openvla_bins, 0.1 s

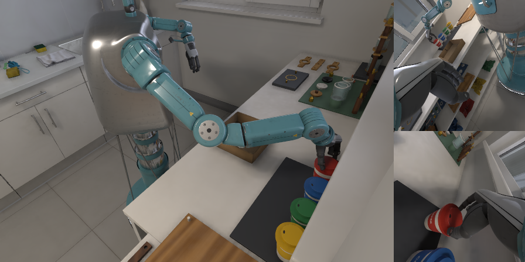R 437 101 809, 23 87 44, 81 -42 41, 35, tips 15 13 124, 15 81 125, 6 44 63. L -21 -344 1346, 7 77 63, -43 -54 72, 29, tips 15 -25 124, 21 -69 125, 4 -69 125. Base. Camera 743, -7 -77 -63

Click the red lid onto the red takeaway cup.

128 131 130 128 128 128 52 128 128 128 128 128 128 128 128 128 128 128 128 128 128 128 79 128 128 128 128 128 128 128 128 128 128 128 128
